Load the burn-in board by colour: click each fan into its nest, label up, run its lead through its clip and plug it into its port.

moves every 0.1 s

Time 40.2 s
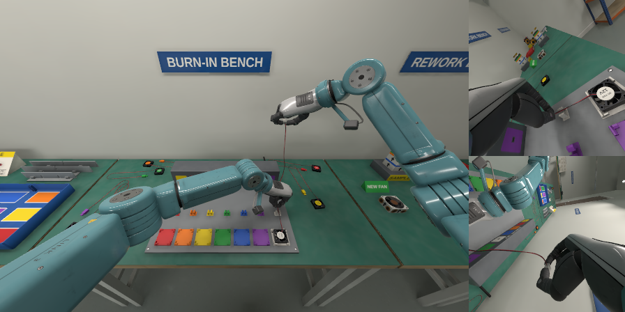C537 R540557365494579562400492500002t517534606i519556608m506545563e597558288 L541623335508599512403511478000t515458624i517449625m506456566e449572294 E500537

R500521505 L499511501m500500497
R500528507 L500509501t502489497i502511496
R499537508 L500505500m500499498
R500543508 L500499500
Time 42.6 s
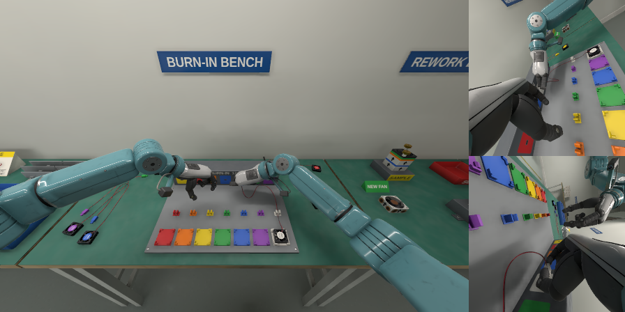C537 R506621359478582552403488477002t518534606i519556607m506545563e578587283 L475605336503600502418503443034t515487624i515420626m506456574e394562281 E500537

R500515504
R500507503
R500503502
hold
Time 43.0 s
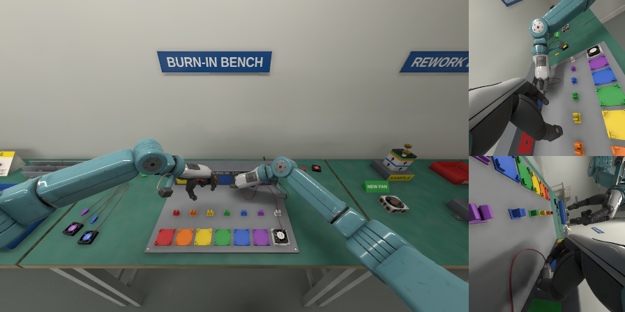C537 R506624360478582552403488477002t518534606i519556607m506545563e576588283 L475605336503600502418503443034t515487624i515420626m506456574e394562281 E500537

hold
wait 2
R501498503
R501497505
R500497505
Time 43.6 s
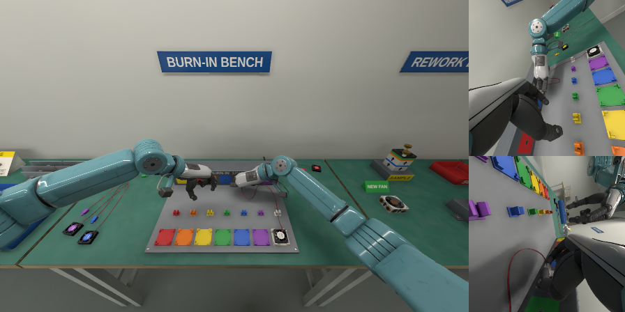C537 R506623361478582552403488477002t518534606i519556607m506545563e576588283 L475605336503600502418503443034t515487624i515420626m506456574e394562281 E500537

R500499504
R500500504
R500500503
R500499502
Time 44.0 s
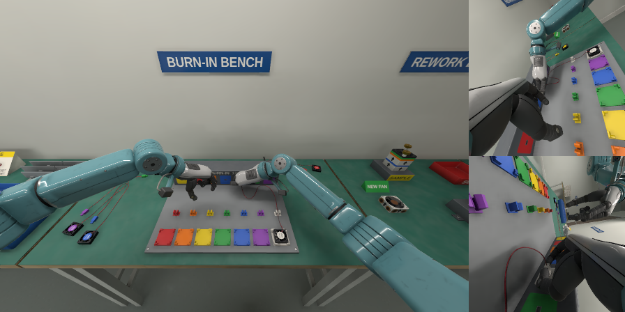C537 R506623362478582552403488477002t518534606i519556607m506545563e574587284 L475605336503600502418503443034t515487624i515420626m506456574e394562281 E500537

R501500502
R502500502
hold
R502500502
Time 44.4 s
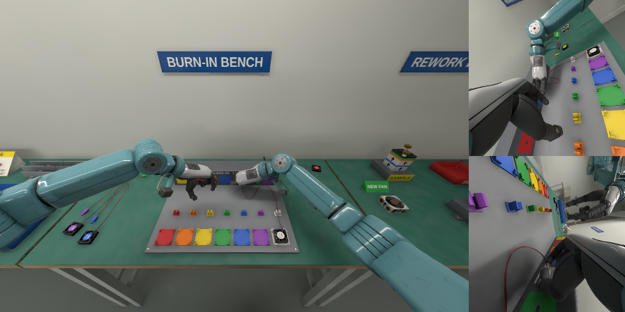C537 R507623363478582552403488477002t518534606i519556607m506545563e574587284 L475605336503600502418503443034t515487624i515420626m506456574e394562281 E500537

R502500502500502500500
R501500503500503500500
R500500503500504500500
R500499503500505500500
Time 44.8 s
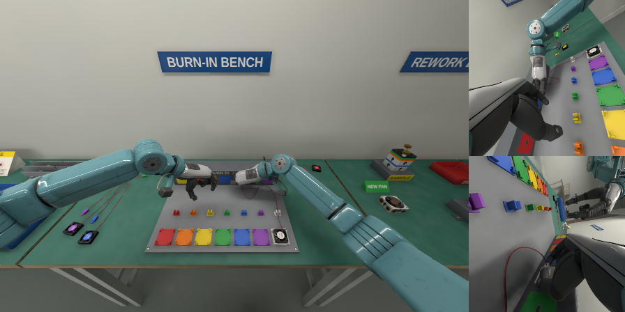C537 R506623363479582553403488480002t518534606i519556607m506545563e575587284 L475605336503600502418503443034t515487624i515420626m506456574e394562281 E500537

R501499503500505500500
R501500503
hold
hold
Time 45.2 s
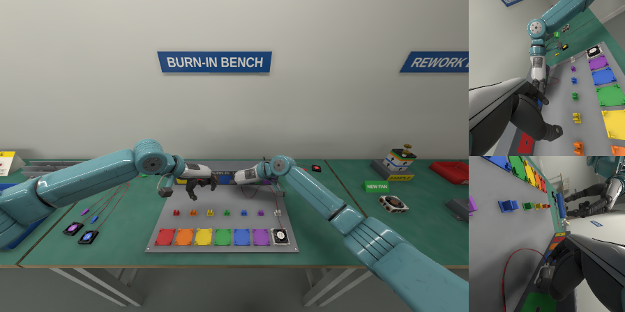C537 R506623363481582553402488485002t519534606i519556607m506545563e575587284 L475605336503600502418503443034t515487624i515420626m506456574e394562281 E500537

hold
hold
R502500503500499500500
R502500504500498500500t500513494i503486491m500499501
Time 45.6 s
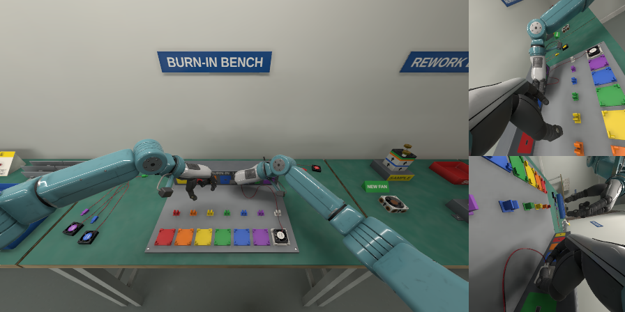C537 R506623363481583553402488483002t519534606i519556607m506545563e575587284 L475605336503600502418503443034t515487624i515420626m506456574e394562282 E500537

R502500504501497500500t501520489i505481485
R502500505501496501500t501520489i505480485
R503500506500496503500i505479484
R503500506500496503500m500501499
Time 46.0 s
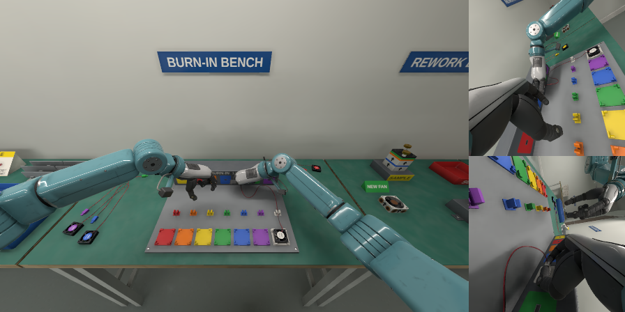C537 R506623364475582552404485477000t519536605i519556608m506544563e573587285 L475605336503600502418503443034t515487624i515420626m506456574e394562282 E500537

R503499507500496498500
R503499508501496493500
R503499508501496496500
R504499509500497501500
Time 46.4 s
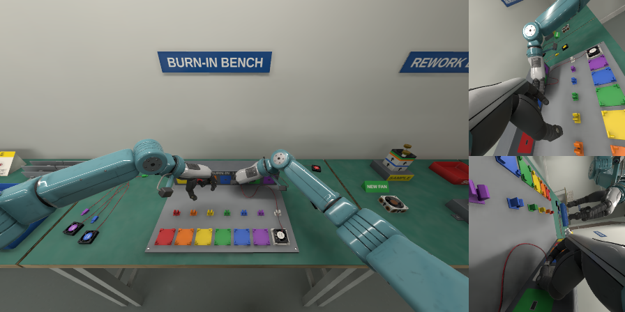C537 R506623365475583550405490471000t521537604i519557608m506545562e571584287 L475605336503600502418503443034t515487624i515420626m506456574e394562282 E500537

R504499509500497503500
R504499510501497501500t500519490i505479486
R504499511501497500500
R504500512500497500500
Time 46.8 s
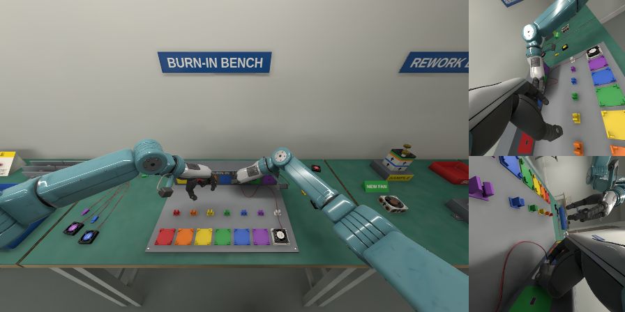C537 R506622366472582549407488466000t524539603i518558609m506545562e570583289 L475605336503600502418503443034t515487624i515420626m506456574e394562282 E500537

hold
R503501510
hold
hold
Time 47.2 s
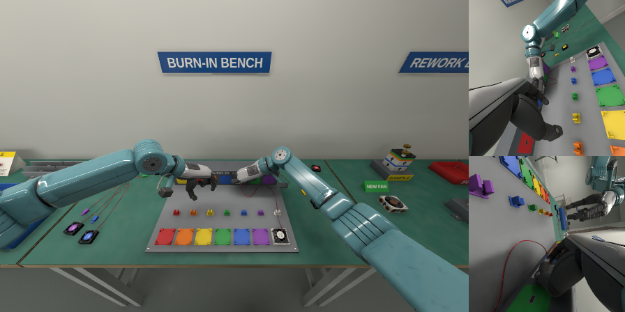C537 R506622366471582549407488466000t525541602i518558610m506545562e569582289 L475605336503600502418503443034t515487624i515420626m506456574e394562282 E500537

R503502506501503500500t496514492i506477483
R502502503501507500500e511504496
R502502500500509500500
R502502498499508500500t497511494i504482488
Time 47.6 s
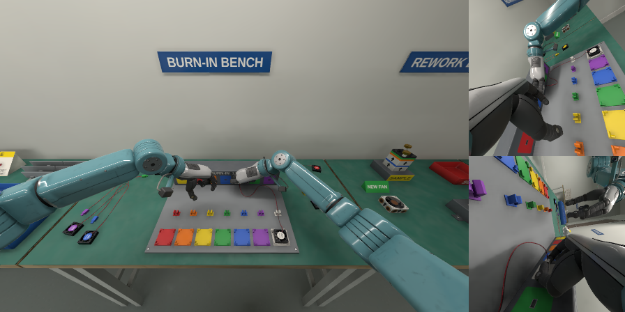C537 R506622365476582552404488475000t524540603i518558610m506545562e573584287 L475605336503600502418503443034t515487624i515420626m506456574e394562281 E500537

R501501498t499504498i501493497
Rt501500499i500500501
Rt501500499i500501499
Rt501499500i500501499
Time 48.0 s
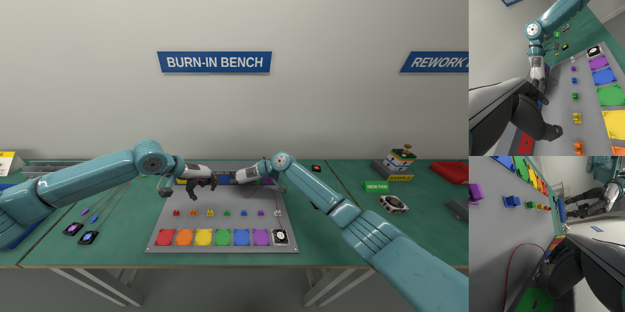C537 R506623365478582552403488477000t525539603i518561610m506545562e574585286 L475605336503600502418503443034t515487624i515420626m506456574e394562281 E500537

R501501500500501500500t501498500i500501499
Rt501496501i500502499
R500500499500500500500t501496502i500502499
Rt500499500i500502499
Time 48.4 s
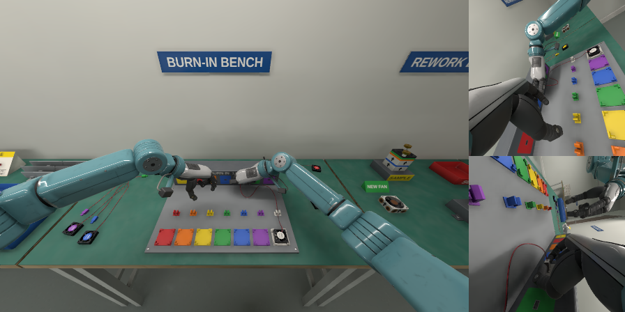C537 R507623365478582552403488478005t526535604i518563609m506545562e574585286 L475605336503600502418503443034t515487624i515420626m506456574e394562281 E500537

Rt500502499i500501500
Rt496500500i500501499m500499505
Rt494497502i500500499m500498507
Rt494496502i500499499m500498507
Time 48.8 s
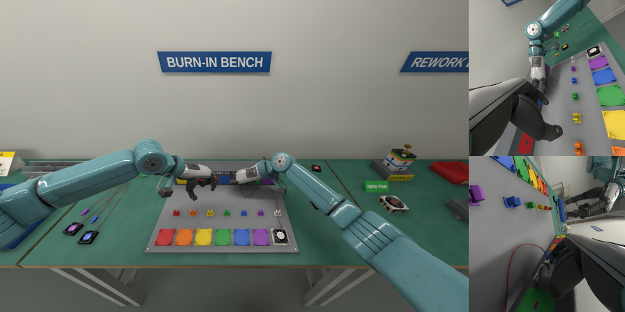C537 R507623365478582552403488478005t521534605i518564608m506544568e574585286 L475605336503600502418503443034t515487624i515420626m506456574e394562281 E500537

Rt496497502m500500506
Rt498498501m500500505
R500500500500501500500t498498501m500500502
R500500496501506499500m500500501
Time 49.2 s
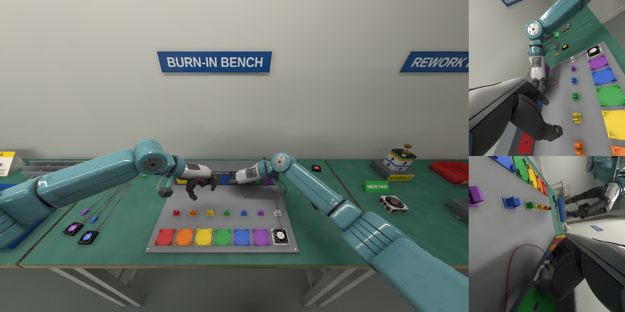C537 R507623364479582553403488480006t519532606i518563608m506543573e574585285 L475605336503600502418503443034t515487624i515420626m506456574e394562281 E500537

R500500492502512498500t498498501
R499500488503515497500t499499500
R499498488503514498500m500500501
R499499492501509499500
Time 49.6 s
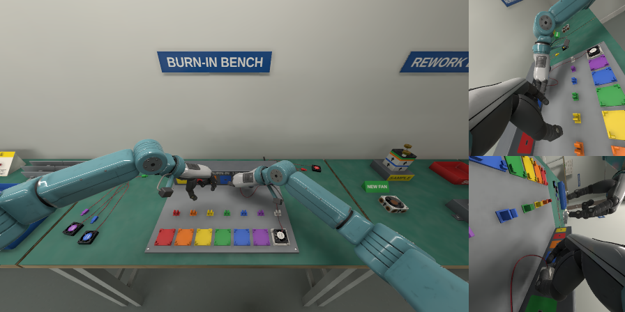C537 R507622360493581559400492499008t517531606i518563608m506543574e580589281 L475605336503600502418503443034t515487624i515420626m506456574e394562281 E500537

hold
hold
Rt500502500i500497499
Rt500505500i501495500
Ri501495500
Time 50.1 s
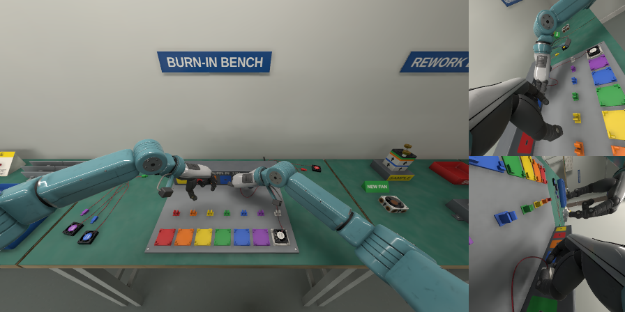C537 R507622360494581558400492500005t517533606i518561608m506543574e580590280 L475605336503600502418503443034t515487624i515420626m506456574e394562281 E500537

Ri500496500
Ri500497500
Rt500501500
Rt500498500
Rt501504497i502493496m500500499
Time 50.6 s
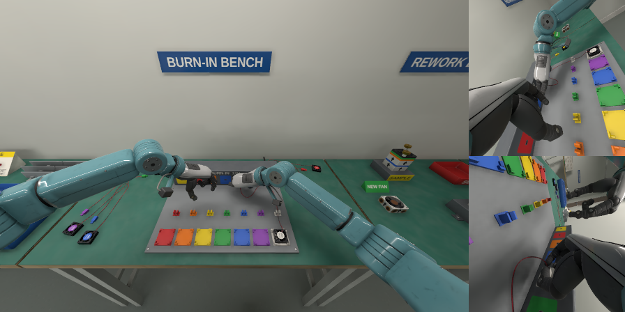C537 R507622360494581558400492500000t517536606i518557608m506543574e580589280 L475605336503600502418503443034t515487624i515420626m506456574e394562281 E500537

Rt500501500i500500499m500501500
R500500503t500504498i500496498
R500500507t500500502i499504502m500500501
R500500508
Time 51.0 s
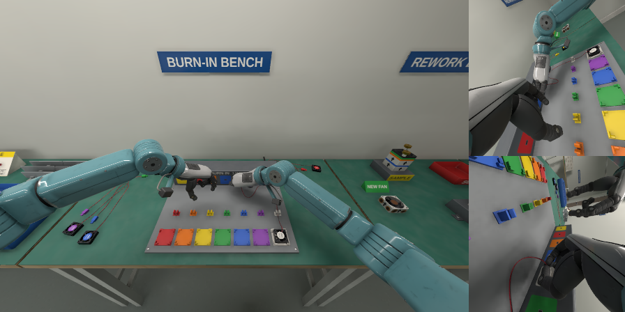C537 R507622361493581558400492500000t518539605i519554606m506544574e579589281 L475605336503600502418503443034t515487624i515420626m506456574e394562281 E500537

R501499509i499504502
R502499511t498497502
R503499513i499503502
R504498514t497496503i499503503
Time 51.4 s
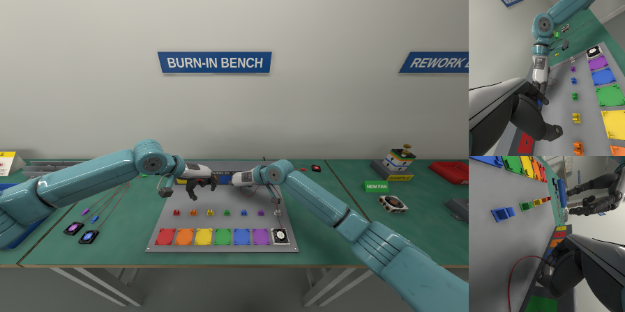C537 R506623362493582558400492499000t520540604i519556606m506543574e578589283 L475605336503600502418503443034t515487624i515420626m506456574e394562282 E500537

R505497516t496495504
R506498518t498499501i500499501m500500499
R504499516t499506498i501496499m500500497
R504499516t499509495i501493497
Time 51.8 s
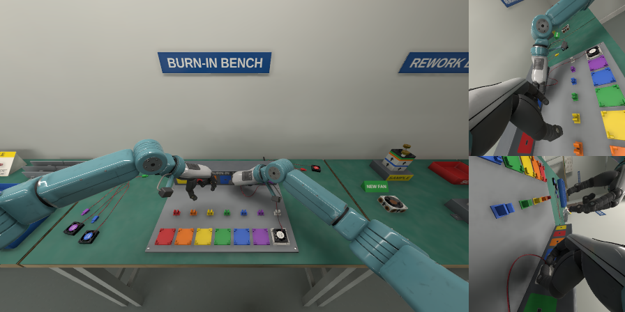C537 R506623364493581558400492499000t521540605i520554605m506543573e578588284 L475605336503600502418503443034t515487624i515420626m506456574e394562282 E500537

R505498514t499509496m500500497
R504498508t498506497m500500497
R503498502t498505498i500495500
R502498498t498500500i500500501m500500499
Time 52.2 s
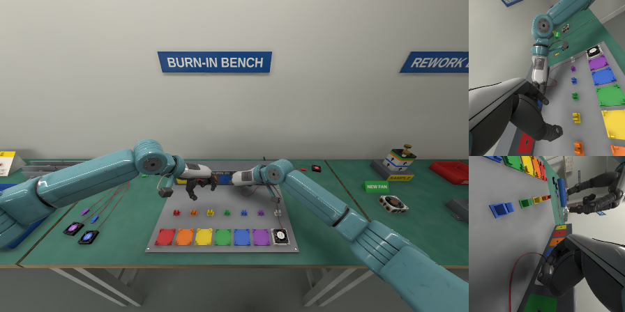C537 R506623363493581558400492499000t521542604i520553604m506543569e578589282 L475605336503600502418503443034t515487624i515420626m506456574e394562281 E500537

R502499495t497492503i498508503m500500502
R500499492t497485502i498514503
R499499491t498486502i498513502m500500502 L500499500
R499497494499500500500m500500502 L500496500
